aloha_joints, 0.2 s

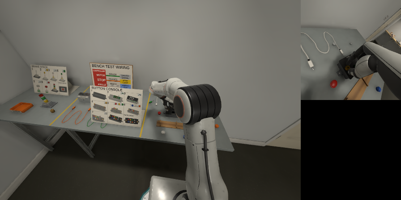R joints -21 29 94 -64 69 88, 680 103 928, 1 -1 -100, 50 -87 1, 0, tips 10 52 177, 33 80 178, 10 63 98, -14 59 88, -31 58 79. Torso joints 504. Base. Head 8 41. Camera 26 169 1578, 75 11 -66, 14 -99 0
[-0.374, 0.512, 1.645, -1.112, 1.209, 1.528, 0.00, 0.010, 0.052, 0.177, 0.033, 0.080, 0.178, 0.010, 0.063, 0.098, -0.014, 0.059, 0.088, -0.031, 0.058, 0.079, 0.504, 0.000, 0.000, 0.000, 0.141, 0.715]

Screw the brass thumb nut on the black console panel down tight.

[-0.375, 0.513, 1.644, -1.110, 1.210, 1.529, 0.00, 0.024, 0.057, 0.175, 0.027, 0.072, 0.174, 0.010, 0.063, 0.097, -0.014, 0.059, 0.088, -0.031, 0.058, 0.079, 0.503, 0.000, 0.000, 0.000, 0.139, 0.715]
